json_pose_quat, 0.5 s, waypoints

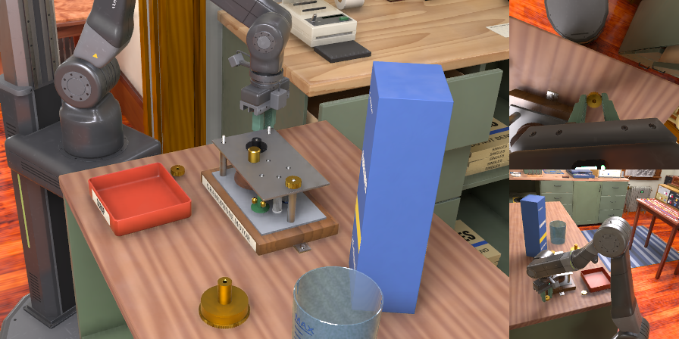R 487 116 46, 0 0 -100, -1 100 0, 27. Base. Camera 1363 -1047 850, -52 68 -52, 78 63 3
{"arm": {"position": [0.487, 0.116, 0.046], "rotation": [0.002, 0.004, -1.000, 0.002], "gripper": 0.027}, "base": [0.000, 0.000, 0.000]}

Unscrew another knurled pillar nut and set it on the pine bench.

{"arm": {"position": [0.486, 0.116, 0.016], "rotation": [-0.001, -0.128, -0.992, -0.001], "gripper": 0.042}}
